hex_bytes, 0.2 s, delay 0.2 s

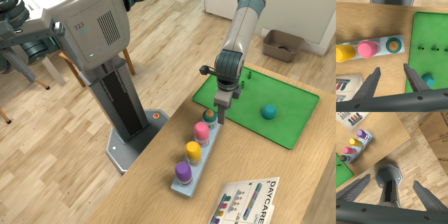R -378 453 475, 0 100 0, -99 1 -17, 128. L 100 803 523, -1 100 0, 43 0 90, 69. Base. Camera 998, -12 82 56, 99 14 0

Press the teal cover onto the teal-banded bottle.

7FC8027FF8008008000006849B2900800800800756800800800
